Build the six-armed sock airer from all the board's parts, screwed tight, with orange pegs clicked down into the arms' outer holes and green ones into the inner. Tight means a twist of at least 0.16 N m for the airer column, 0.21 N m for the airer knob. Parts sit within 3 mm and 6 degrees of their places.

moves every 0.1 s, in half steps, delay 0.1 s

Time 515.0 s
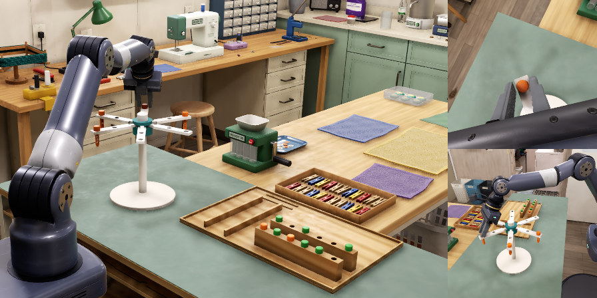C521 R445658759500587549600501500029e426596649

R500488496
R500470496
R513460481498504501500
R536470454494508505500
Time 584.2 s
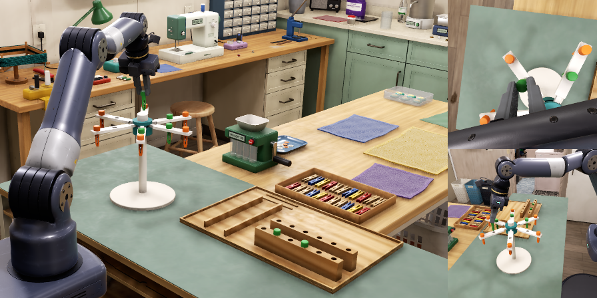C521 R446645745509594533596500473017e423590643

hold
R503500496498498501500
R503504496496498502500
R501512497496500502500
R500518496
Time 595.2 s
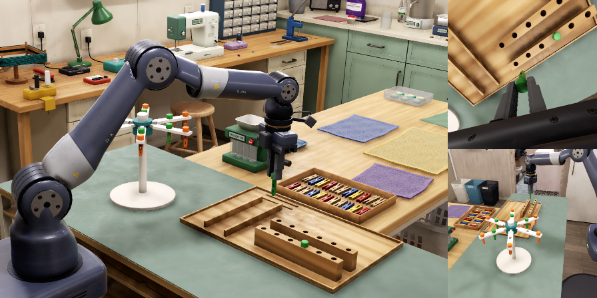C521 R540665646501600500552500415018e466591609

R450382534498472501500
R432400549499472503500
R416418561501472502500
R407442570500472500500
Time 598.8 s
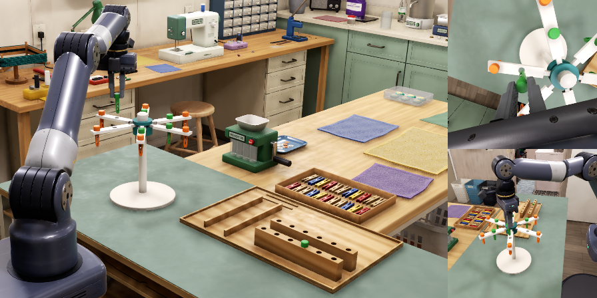C521 R428645732500600500600500500017e418595648

R496516495
R496520495
R500518496
R501522497
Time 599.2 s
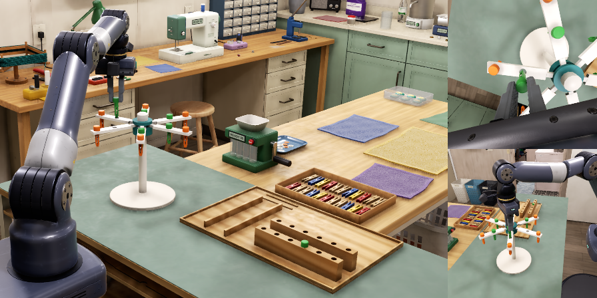C521 R427649732500600500600500500017e418594648

R501528497
R501530497
R500530496
R501528497
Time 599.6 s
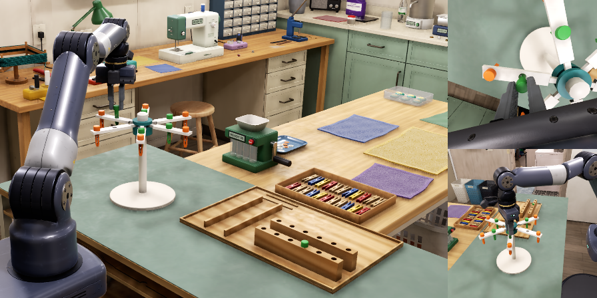C521 R427656732500600500600500500017e418594648

R501528497
R501526497
R500524496
R500526496
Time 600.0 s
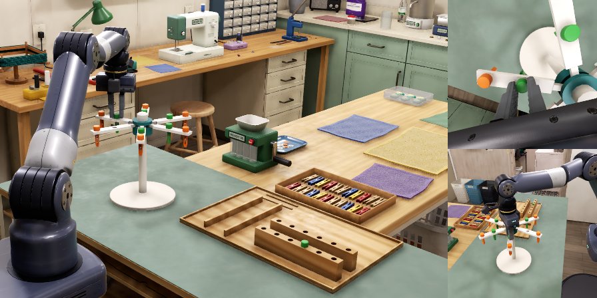C521 R427661732500600501600500500017e418594648

R500534496497500499500
R501534497
R503530496
R501512497
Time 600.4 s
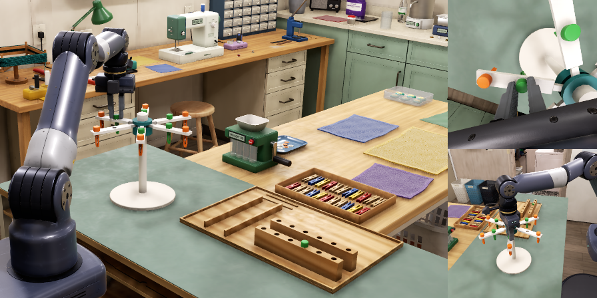C521 R427661732501600501600499500017e417594648

R501494497
R501490497
hold
hold
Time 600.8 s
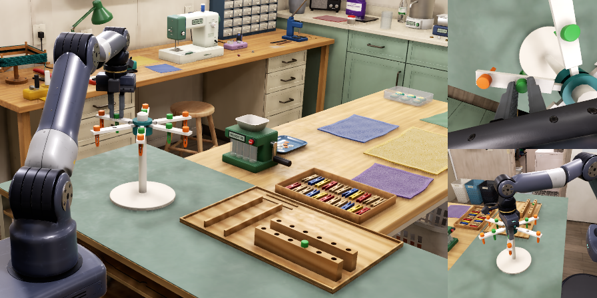C521 R427660732500600500600500500017e418595648

R500494496
hold
R500494496500500500513
hold
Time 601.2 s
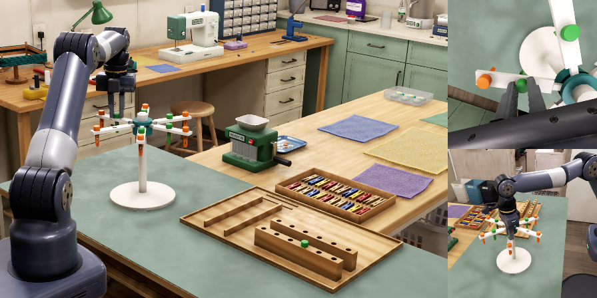C521 R427660732500600500600500500023e418594648

hold
R501500497
R501496497
R501478497
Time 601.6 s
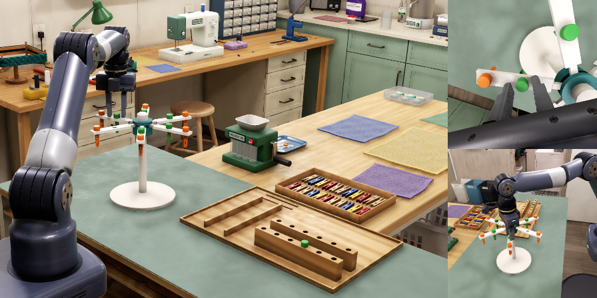C521 R427660732500600500600500500030e418595648

R507460492502502499500
R533448471500508500500
R564446448500514500500
R587460431500518500500
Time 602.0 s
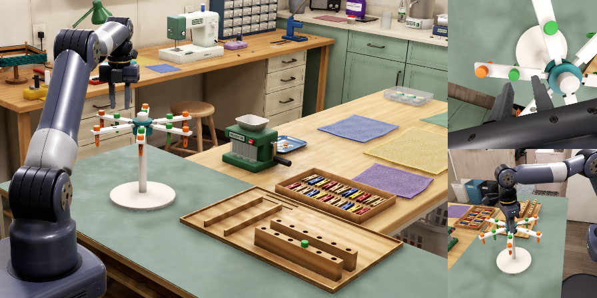C521 R432651728501600500600499496030e419592646

R598472421500520500500
R602482417500522500500
R606490415500522500500
R605496418500522500500
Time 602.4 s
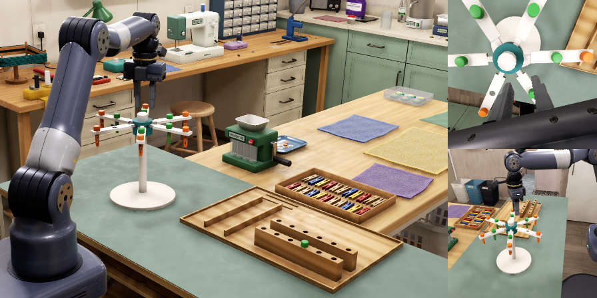C521 R456646709500600500598500478030e427581630

R603496419500520500500
R606498415499520498500
R603498419499520498500
R603498419500522500500
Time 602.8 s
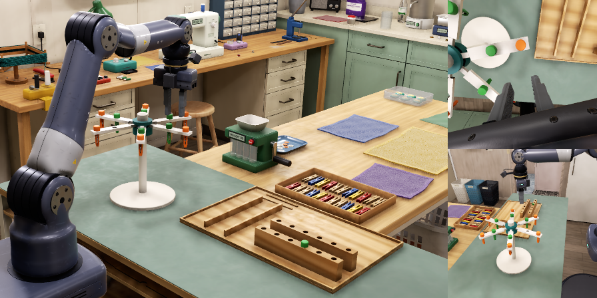C521 R476646694500600500594500465030e432578622

R607498417500522500500
R606500415499522498500
R603500419499520498500
R605498418500520500500
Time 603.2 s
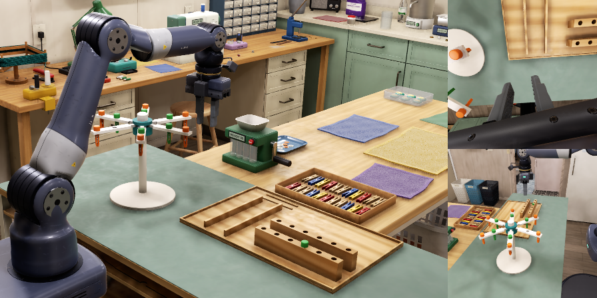C521 R501646674500600500586500449030e442578614

R605498418500522500500
R603500419499522498500
R603502419499522498500
R601510419500522500500
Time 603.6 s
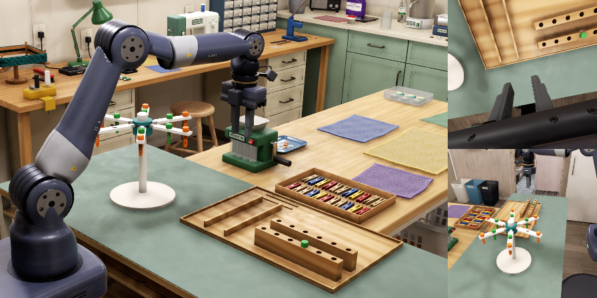C521 R521646658500600500578500437030e450581611

R603520419500522500500
R597540424499524498500
R590560429499526498500
R576580440500526500500
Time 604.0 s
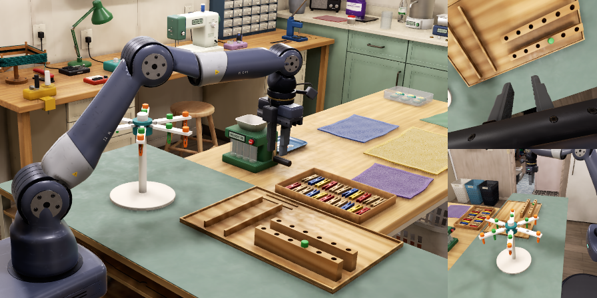C521 R543652642500600500565500424030e464588608

R562600449500524500500
R546612461499522498500
R535614470499520498500
R527604477499518498500
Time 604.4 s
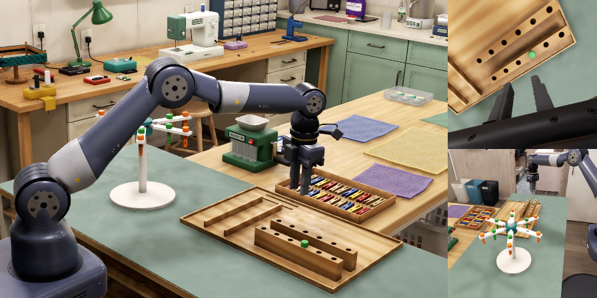C521 R557678631499600500549500413030e479601605

R522588481499516498500
R516564486500510500500
R509546491502506499500
R505532496501504497500
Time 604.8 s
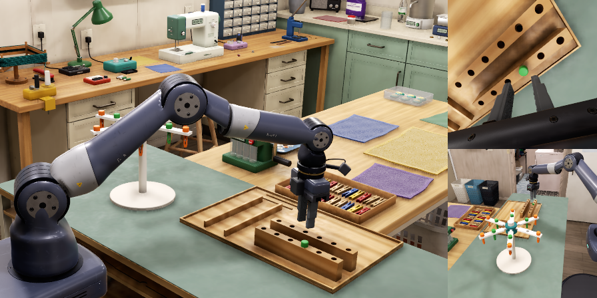C521 R561692628499600500542500409030e483608605

R498528496
R499514498
R497502499500500500500
hold
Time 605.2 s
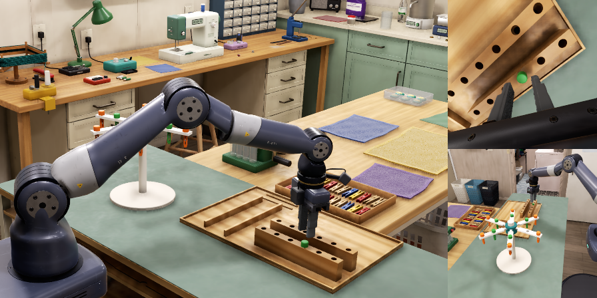C521 R561697627500600500541500409030e485610605

R497498499
hold
hold
R496498502
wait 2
R497498499
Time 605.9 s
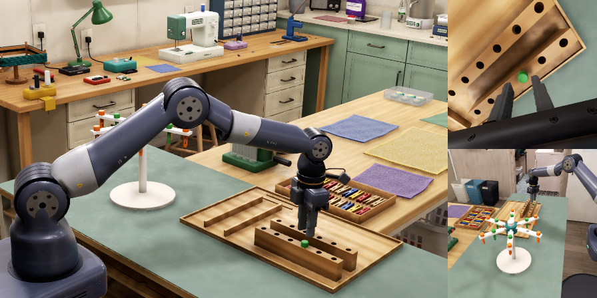C521 R561697628500600500541500409030e485610605

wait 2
R497510499
R496522497
R498530496
R498528496
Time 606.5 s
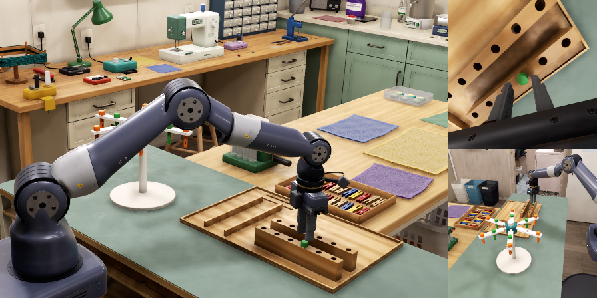C521 R561701628500600500541500409030e485611605

R497526499
R497518499
R497510499
hold
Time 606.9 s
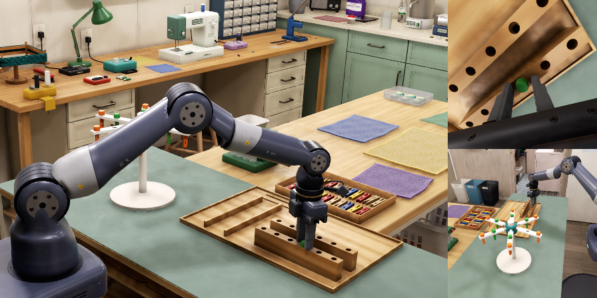C521 R561706627500600500541500409030e487613605

hold
R497498499500500500483
hold
hold
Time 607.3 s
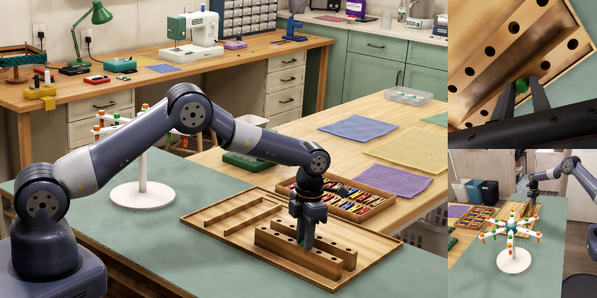C521 R561706627500600500541500409019e487613605

hold
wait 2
R499476498
R497452499
R496422502
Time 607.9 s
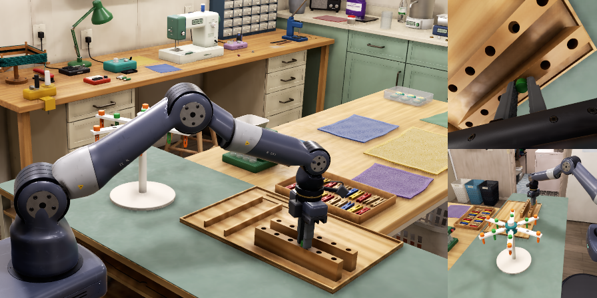C521 R561703627500600500541500409018e485611605

R487404506500498500500
R460404523500490500500
R429416542500482500500
R405432556500476500500
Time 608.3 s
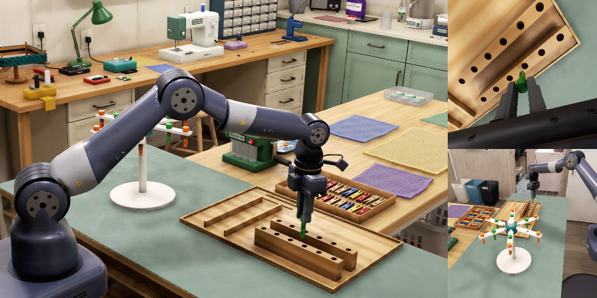C521 R555684631500600500545500411018e476599606

R395442563501474502500
R393448563501474502500
R395448563500474500500
R393448563500472500500
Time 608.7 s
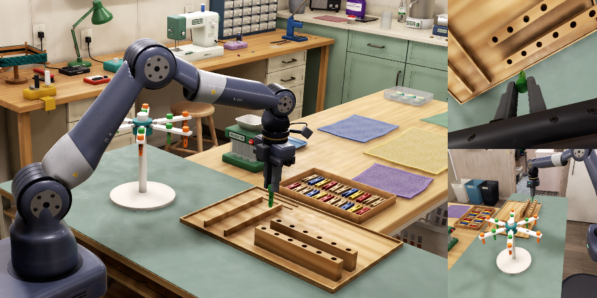C521 R536674643500600500560500420018e464588608

R393448563501474502500
R394448565499474503500
R394448565501472502500
R392448566501472502500
